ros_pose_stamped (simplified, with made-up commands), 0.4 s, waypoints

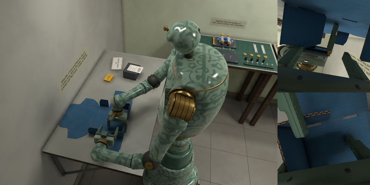R 384 88 17, 0 31 -95, 100 5 1, 99. L 417 133 78, 5 -96 -26, 100 5 0, 90. Base. Camera 86 824 1145, 15 -69 -71, -98 -22 1
right_pose: {position: {x: 0.3837, y: 0.0881, z: 0.0166}, orientation: {x: -0.681, y: -0.715, z: -0.112, w: 0.108}}
right_gripper: {position: 0.0991}
left_pose: {position: {x: 0.4170, y: 0.1335, z: 0.0781}, orientation: {x: 0.548, y: 0.574, z: -0.419, w: 0.442}}
left_gripper: {position: 0.0897}
base: {forward: 0.0000, left: 0.0000, turn_left: 0.000}

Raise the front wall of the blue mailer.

right_pose: {position: {x: 0.3846, y: 0.0872, z: 0.0095}, orientation: {x: -0.682, y: -0.716, z: -0.103, w: 0.113}}
right_gripper: {position: 0.0975}
left_pose: {position: {x: 0.4187, y: 0.1370, z: 0.0917}, orientation: {x: 0.549, y: 0.573, z: -0.418, w: 0.442}}
base: {forward: 0.0001, left: 0.0001, turn_left: 0.000}
